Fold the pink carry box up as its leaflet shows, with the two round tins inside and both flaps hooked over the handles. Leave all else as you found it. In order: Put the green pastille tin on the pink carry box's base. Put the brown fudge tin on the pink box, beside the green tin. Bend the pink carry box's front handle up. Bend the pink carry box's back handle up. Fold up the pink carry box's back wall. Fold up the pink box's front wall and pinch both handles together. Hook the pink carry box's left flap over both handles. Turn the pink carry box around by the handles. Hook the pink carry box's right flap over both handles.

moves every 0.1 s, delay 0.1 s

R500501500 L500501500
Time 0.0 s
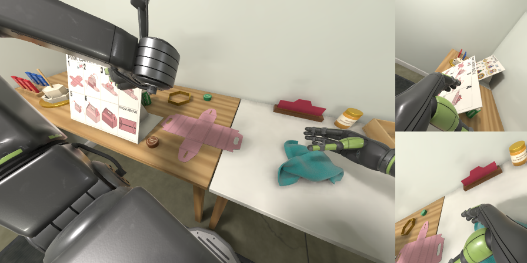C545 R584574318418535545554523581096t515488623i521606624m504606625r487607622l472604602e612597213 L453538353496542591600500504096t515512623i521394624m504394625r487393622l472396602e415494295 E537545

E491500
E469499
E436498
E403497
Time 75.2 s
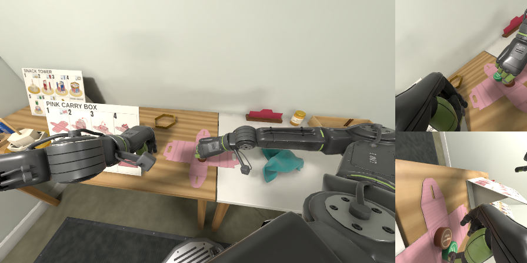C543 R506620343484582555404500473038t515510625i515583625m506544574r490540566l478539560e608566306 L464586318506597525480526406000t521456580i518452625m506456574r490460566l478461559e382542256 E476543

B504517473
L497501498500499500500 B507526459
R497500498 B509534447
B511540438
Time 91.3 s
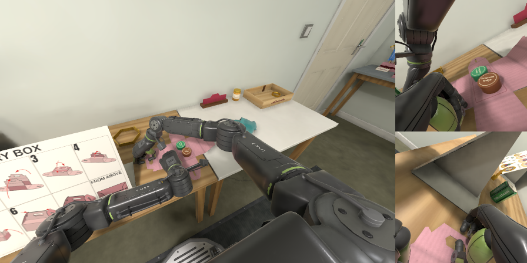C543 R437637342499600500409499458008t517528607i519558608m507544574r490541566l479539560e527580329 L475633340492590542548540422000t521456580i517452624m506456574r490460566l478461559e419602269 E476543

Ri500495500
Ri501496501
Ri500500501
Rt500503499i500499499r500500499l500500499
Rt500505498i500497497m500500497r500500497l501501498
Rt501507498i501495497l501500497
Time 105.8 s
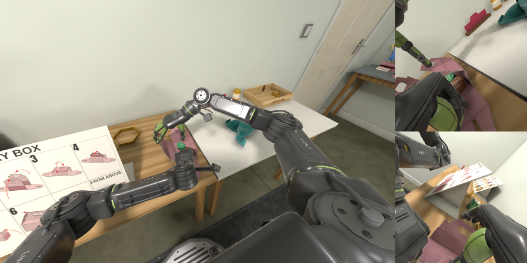C543 R468605348479597491410477463096t516489623i521601626m504607625r487607621l473602604e564572332 L491633337497596527512527404000t521456580i517452625m506456574r490460566l478461559e421597274 E476543

R500509500506500486500t500501500
R510507504506500487500
R517504508505500490500t500501499
R522502511503499494500
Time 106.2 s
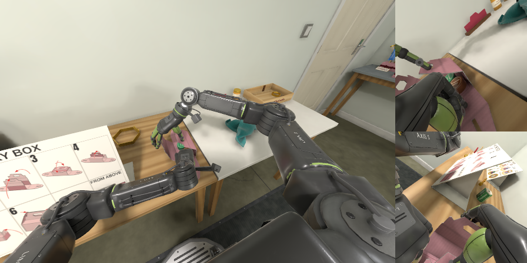C543 R469608348497600499408497462096t516489623i521601626m504607625r487607621l473602604e560567334 L491632337497596527512527404000t521456580i517453624m506456574r490460566l478461559e421597274 E476543

R524502514500498498500t500502500 Li499495502
R521502514499498501500t500503501
R517502513499498502500
R511501508499499502500 Li499497501
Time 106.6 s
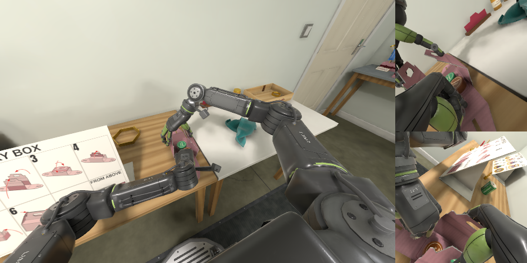C543 R479609354502600501408502460096t516491623i521601626m504607625r487607621l473602604e564567333 L491632337497596527512527404000t521456580i517452625m506456574r490460566l478461559e421597275 E476543

R505500504 Li499497501
Rt499501500
Li499496501
hold
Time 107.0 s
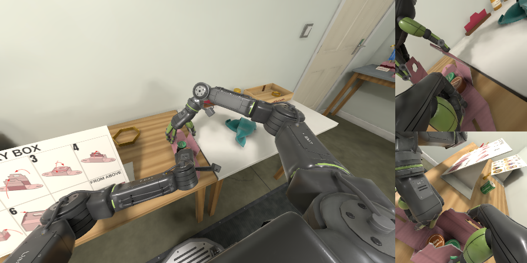C543 R482609357500600500409500459096t516492623i521601626m504607625r487607621l473602603e566567332 L491632337497596527512527404000t521456580i517452625m506456574r490460566l478461559e421597274 E476543

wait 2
Li499495502
R498500499
hold
Li499497501
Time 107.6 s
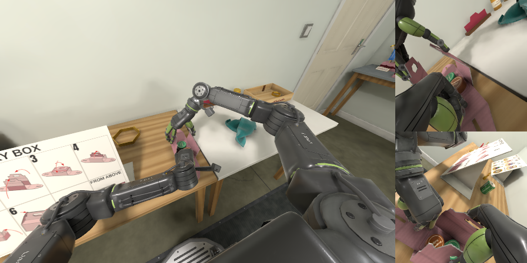C543 R481609357500600500409500459096t515492623i521602626m504607625r487607621l473602603e566567332 L491632337497596527512527404000t521456580i517451625m506456574r490460566l478461559e421597274 E476543

Li499497501
Rt500501501i500501500m500497501r500498500l499499500
R500501499t500518502i500491500m500487501r500488500l500490505 L499501498499500501500i499496501
Rt500514502r500488500l500489505 L499493496498502500500
R500502499500500501500t500501500i500490499m500489499r500488500l500488504 L498483491498505500500
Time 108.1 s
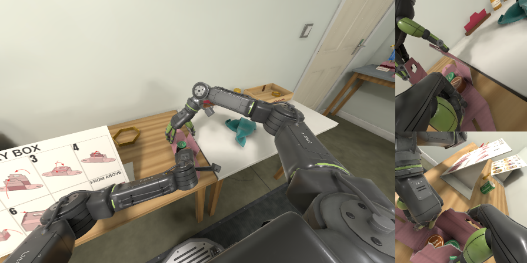C543 R481609357500600500409500459092t515495624i521600626m504603626r487603622l473599605e566567332 L491632337497596526512526404000t521456580i517450625m506456574r490460566l478461559e421597274 E476543

R499502498i500491499m500489499r500488500l500489502 L497476484497509500500i500501500
R499501498500500501500i500501500m500488500r500488500l500494501 L493477477495512500500i500501500e478483499
R499501498m500488500r500488500l500496500 L488482474494514500500
R499502499500500501500t500509501i500495500m499500500r500496500l500501500 L484490473493515501500i500501500
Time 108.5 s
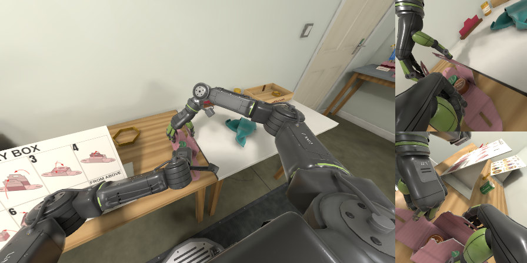C543 R481609357499600500409499459078t515496624i521591625m504585625r487585622l473584610e566568332 L489623329500598520497520402000t521456580i517451625m506456574r490460566l478461559e411591273 E476543

Rt501527501i500484500m500501500 L480496472493515502500
Rt501538498i500477498m500497499 L479498473494515502500
Rt501533497m500494499 L478499473494515502500e467485481
R500501498499500501500t501517497i500483497m500489499r500498500l500497500 L478499472493515502500
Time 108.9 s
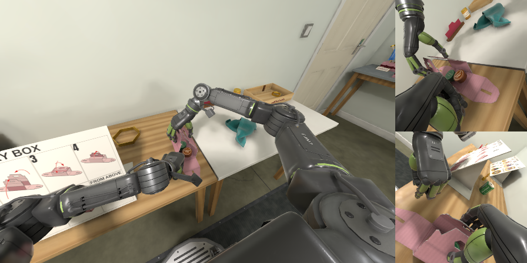C543 R481609357498600500409498459050t516517625i521578625m504584625r487582622l472585609e567568332 L481621319500599511478511403000t521456580i517452625m506456574r490460566l478461559e401588268 E476543

Rt500511497i500484498m500484499r500486500l500485500 L478499472493516502500
R500502499t500505497r500482500l500482500 L479499473493516501500
Rt500502499i500490499m500491500r500484500l500484499 L479499473493515501500
Rt500500499m500496501r500490500l500490499 L480499476494513502500
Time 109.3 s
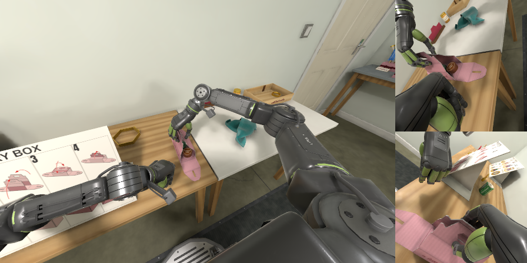C543 R481610357497600498409497459023t515529623i521566624m504567624r487568622l472570610e567569332 L471621305498600500453499412000t521456580i517452625m506456574r490460566l478461559e386580256 E476543

Rt500499501i500496500m500499501 L484500480495511502500
Rt500499500i500498500r500499499l500498500 L490500486496508501500
Rt500498500i500499500r500499500
R500502499t500499500m500501500
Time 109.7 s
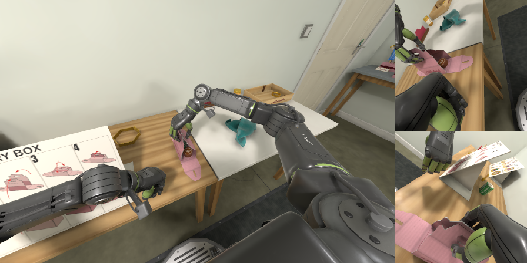C543 R481610357497600499409497459026t515524624i521564625m504565625r487563622l472563609e567569332 L465621298495600494442492419000t521456580i517452625m506456574r490460566l478461559e382578251 E476543

Rt500499500i500499500r501500500
Rr500498499
Rt500500501i499500500
Rr500499499
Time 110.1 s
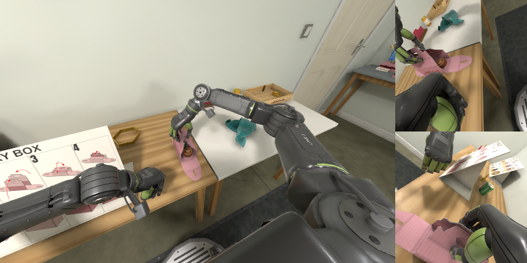C543 R481610357497600499409497459031t515520624i521565625m504566625r488564622l472563609e567569332 L465621298495600493441491419000t521456580i517452625m506456574r490460566l478461559e382577251 E476543

Rt500501500 Lt504497502i499491502m500500503
Ri500499500 Lt516484508i498462504m499497521r500501510l500500503
Rr501500500 Lt528469508i502431493m497462549r498486540l498498521
Lt531458501i506419474m498409538r494440553l489469543
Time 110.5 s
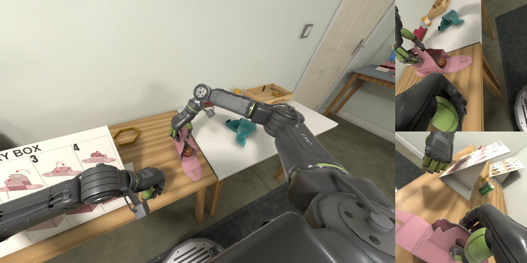C543 R481610357497600499409497459033t515518624i520566625m504566625r487564622l472563609e567569332 L465621298495600493441491419000t530448586i515430629m506456587r490461572l478462561e382577251 E476543

L500501499t522457488i508443471m499399509r493404528l480429532
Lt507466482i509470478r494409492l483419504
Lt499482486i506488488l488444483
Lt495492493i504499499m500498498r499483486
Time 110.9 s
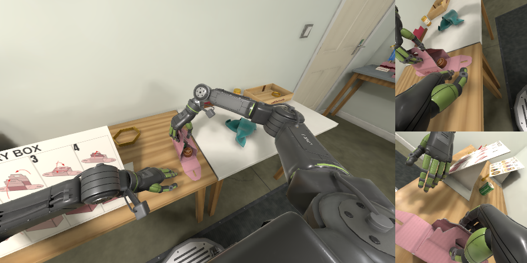C543 R481610357497600499409497459034t515518624i521566625m504567625r488565622l472563609e567569332 L465621298495600493441491419028t560403580i523363605m504357612r483374613l461400602e382577251 E476543

Lt498506507i502507506m500530516r501511509l499499499
Lt494514515i503516513m501585509r504565521l505531517
Lt486521519i503520513m501602467r507601490l515573506
Lt479519513i502519510m501573440r507587448l519579471
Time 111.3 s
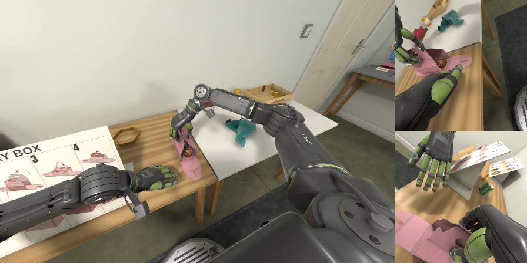C543 R481610357497600499409497459034t515518624i521566625m504567625r488565622l472563609e567569332 L465621298495600493441491419000t552405585i528374614m505410626r484396620l461396599e382577251 E476543

Li500511505l513552452
Lt491504501i500505501l507515463
Lt498503501i500499499m500500494l503499485
Rr499500500 Lt498501501i497496498r500499495l501499495
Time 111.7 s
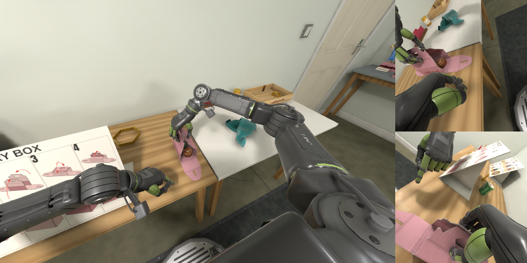C543 R481610357497600499409497459034t515518624i521566625m504567625r488565622l472563609e567569332 L465621298495600493441491419000t533420594i528393624m505460565r490463563l478463558e382577251 E476543

Li495493497l500499497
Rt500502500 Li496493497
Li499493497
Li500494497
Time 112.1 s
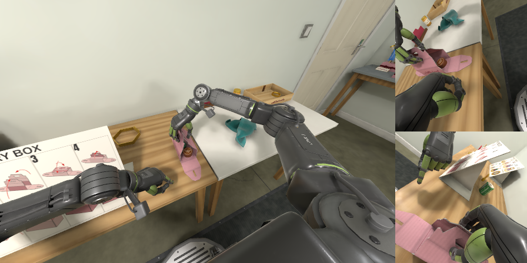C543 R481610357497600499409497459034t515518624i521566626m504567625r487565622l472563609e567569332 L465621298495600493441491419000t532421595i524389622m505460564r490462559l478462555e382577251 E476543

Li501494497
Li500494497
Li500494497
Li500494497
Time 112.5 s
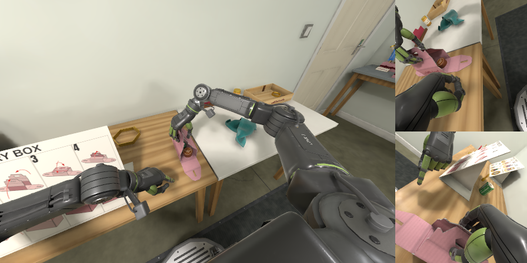C543 R481610357497600499409497459034t515518624i521566626m504567625r487565622l472563609e567569332 L465621298495600493441491419000t531421595i524383619m505460564r490462559l478462555e382577251 E476543

Li501494496
Li501494496
Li501494496
hold
Rm500499500 Li500494496
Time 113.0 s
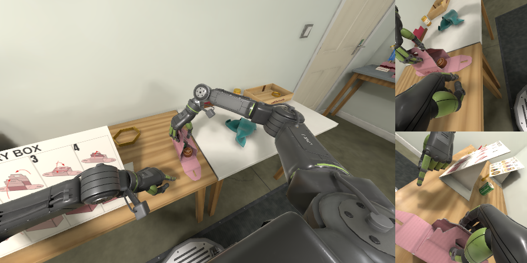C543 R481610357497600499409497459034t515518624i521566626m504567625r487565622l472563609e567569332 L465621298495600493441491419000t531421595i525377616m505460564r490462559l478462555e382577251 E476543

R500502499500499501500t500509499i500496499m500498499r500501500 Li500494496
R501503499499498502500t501517497i500493498m500496499 Li500494496
R501504499499498503500t502524494i500489497m500495498r500496499 Li501495496
R501504499499497503500t501520495i500489497r500496499 Li501495496
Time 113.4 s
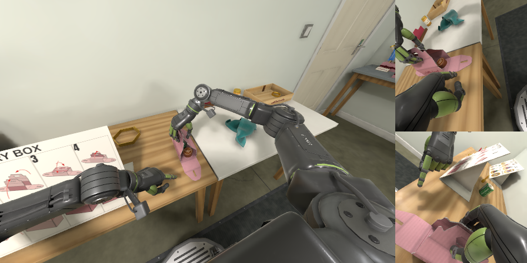C543 R481610357495600498410495457027t516524624i521565625m504565625r487566622l472563609e567569332 L465621298495600493441491419000t531421595i525372612m505460564r490462559l478462555e382577251 E476543

R501504499499497502500t501515496i500487496m500493498l500498500 Li501495496
R500504499499498502500t501510498i500487497m500493499r501498499l500497500 Li501495495
R500504498499498502500i499488497m500493499l500496500 Li500495495
R501503499498497502500t501508498i499489497l500496500 Li500495495
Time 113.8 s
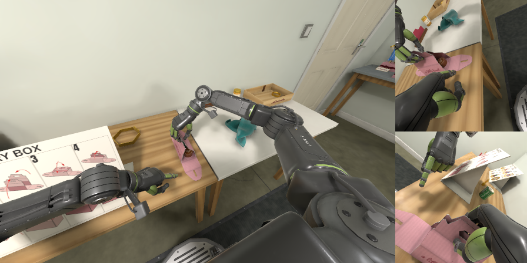C543 R481611356492600496412491454007t516536621i521557624m504558623r488561620l472560609e567571332 L465621298495600493441491419000t531421595i526367608m505460564r490462559l478462555e382577251 E476543

R501503499498497502500t501509498i499490497m500495499l501496500
R501504499499498503500t501509498i500490497l500496500 Li501495495
Rm500496500 Li501495495
Rt501508498i500491497l500497500 Li501495495
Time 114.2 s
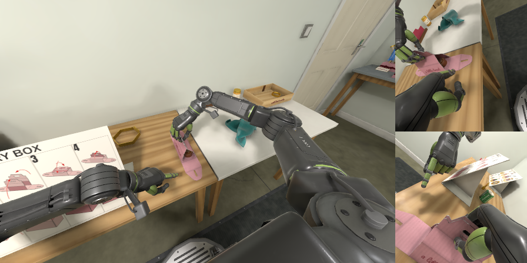C543 R481612356488599494413487452000t516539621i521554624m504554623r488561620l472556609e567572331 L465621298495600493441491419000t531421595i526364605m505460564r490462559l478462555e382577251 E476543

Rt501509498i499490497m501496500l501497500 Li500495495
Ri499489497m501496499l501497500 Li500495495
Rt501510497i499489496m500495498l501499500 Li500496495
R501503499t501512496i499488496m500495498l500498499 Li501496495
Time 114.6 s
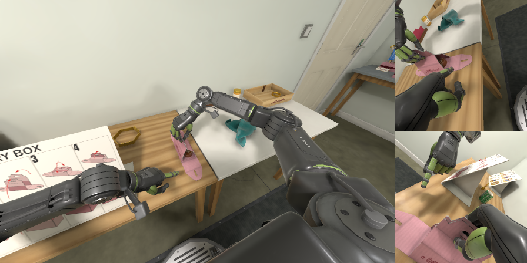C543 R481611356488599494414487452000t515538622i521553625m505552624r488561620l472554610e567572331 L465621298495600493441491419000t531421595i526359600m505460564r490462559l478462555e382577251 E476543

Li501496495
hold
R501502500498500502500 L501503500i500496495
R502501500497500505500 L502505500
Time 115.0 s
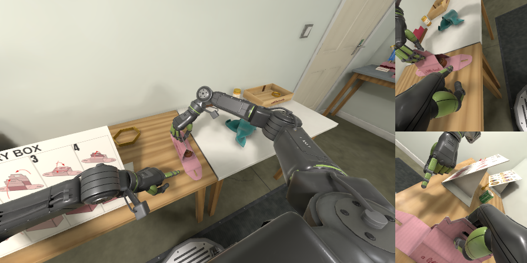C543 R481611356487599493414485452000t515538622i519552625m504552624r488561620l472553609e567573331 L465621298495600493441491419000t531421595i527356597m505460564r490462559l478462555e382578251 E476543

R502500501496500507500t502513496i500487495m500495498 L503506500
R502499501495500508500 L503506500i500500499
R500498502494500507500e499502500 L504508500
R499497503493500505500 L504511500e502502503
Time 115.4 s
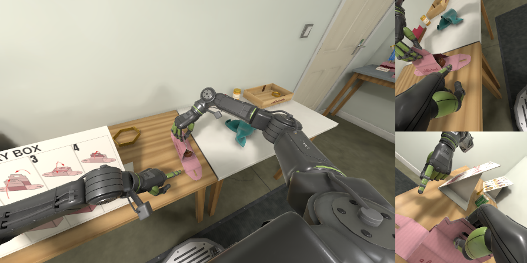C543 R481610357477596485416473453000t515537623i519552625m504551624r488561620l472553609e567575330 L466624298495600493441491419000t531421595i527356596m505460564r490462559l478462555e383579252 E476543

R498496505492500502500 L504514501i501498497
R496495507491500499500t502515495i500487495 L503516502
R495494508491500497500 L504516502
R495494508492500496500 L504513501i500497496
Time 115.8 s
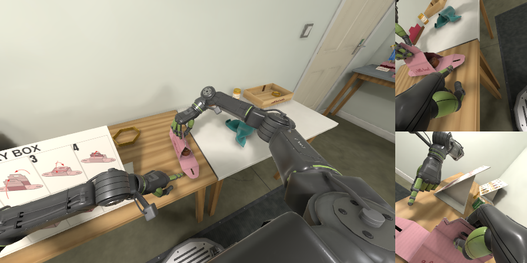C543 R480608360477594473416467457000t515537623i519552625m504551624r488561620l472552609e560574332 L468630299495600493441491420000t531421595i527356597m505460564r490462559l478462555e384582252 E476543

R496495507493500496500 L503511501
R497496505494500497500t502516494i501486494m500495498 L502508500
R499498502 L501504500
hold
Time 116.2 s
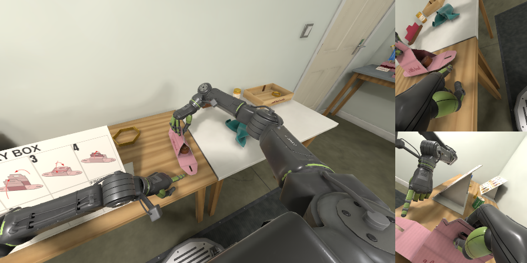C543 R479606362481592465415467460000t515537623i521551626m504551624r488561620l472552609e554572333 L469633300495600493441491420000t531421595i527355595m505460564r490462559l478462555e386584253 E476543

Li500499498
hold
L500501499
hold
L505501502
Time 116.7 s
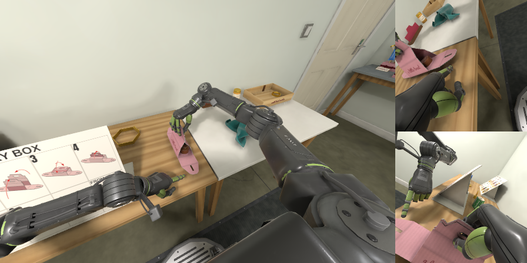C543 R479606362481592465415467459000t516537624i523551625m503551624r488561620l472552609e553572333 L469633300495600493441492420000t531421595i527356597m505460564r490462559l478462555e386584253 E476543

L513501506
L519501509i501497496
R501502497501500501500 L522500510
R502503494504500502500t500516495m501495498l501500500 L519500507
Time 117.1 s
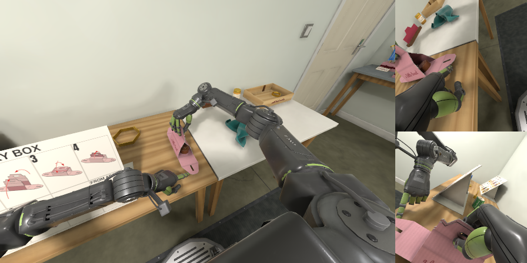C543 R479606362481592466415467459000t516537624i523551625m503551624r488561620l472552609e553572333 L475633303495600493441491419000t531421595i527356597m505460564r490462559l478462555e390585257 E476543

R504504491507500503500 L512500502
R504507489509500504500 L506499499i500496494
R504510488510500504500 L502497498
R504512488509500503500 L500494499i499496494
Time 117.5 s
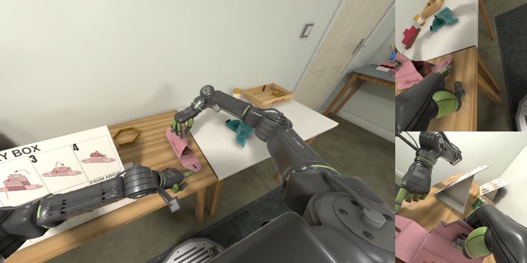C543 R480609358476595478416468455000t516537624i523550625m504551625r488561620l473554609e563575331 L479632304495600493441491419000t531421595i527354594m505460564r490462559l478462555e394586262 E476543

R503515491508500501500 L499492501i499496494
R502517494506500499500 L499492502
R502517496504500496500 L499493502i500496494
R501515497502500496500t501516494i497486493m501494497 L499496502i502496494
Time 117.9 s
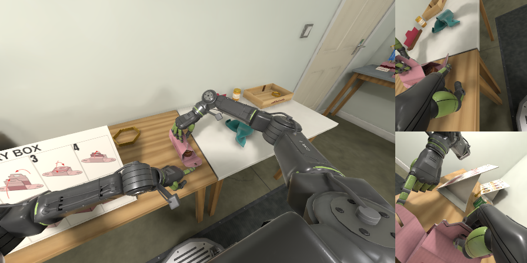C543 R481613357475596487416472453000t515537624i523550625m504551625r488561620l473553609e568576330 L479629305495600493441492419000t531421595i526352591m505460564r490462559l478462555e394585263 E476543

Li503497494
Li503499498
Li501501502
Rt501520493i493488495m500497499l499501500 Li500501502
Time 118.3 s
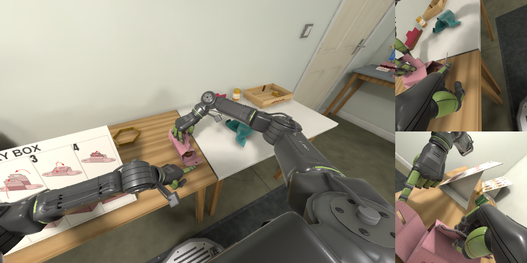C543 R481614357477597488416474453000t517534625i526547624m505549624r488561620l473553609e568577330 L479628306495600493441492419000t531421595i529350589m505460564r490462559l478462555e394584263 E476543

R502507498501499498500t500513496i494490495m500498499 Li498501502
R502508498501499497500t500503499i498498499m500499500l500500501e499494502 L499500499i496502504
R501508498502500495500t500499500i501502500m500502500r500502500l501501500e498494502 L499499500i494503504
R501508499503500494500t500497500i503505500m500504500r500504500l501503500 L499498501i494503504
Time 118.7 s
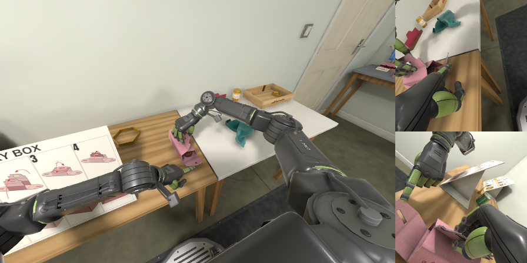C543 R481615357480598490415478452002t516532625i525548624m505549624r488561620l473553609e568575330 L479628306495600493441492420000t531421595i526354593m505460564r490462559l478462555e394584263 E476543

R501509499503500493500t500496499i504506500m500505500r500504500l500505499 L499497501i496504505
R501509499503500493500i502503499m500505501r500499500 L499497501i500504505
R501509499503499493500i499507501m500509503r500496500l499506500 L499497502i504502502
R501510499503499492500t500498501i498507501m500510504r500495500 L499498502i507499498
